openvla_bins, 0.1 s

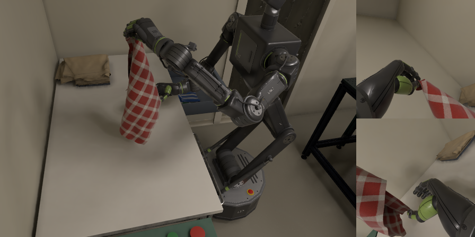R -115 -94 1273, -56 65 -52, -83 -40 39, 46, tips 15 16 124, 21 77 126, 4 77 126, -13 78 122, -27 79 109. L -150 -284 939, -69 0 73, 26 94 24, 0, tips 15 -47 122, 23 -57 125, 4 -51 123, -13 -51 122, -28 -53 109. Base. Camera 1759, 6 -75 -66

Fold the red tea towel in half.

124 133 124 128 128 128 106 128 129 128 128 128 128 128 128 128 128 127 128 128 127 128 128 128 128 128 128 128 0 128 128 128 128 128 128 128 128 128 128 128 128 128 128 128 128 128 128
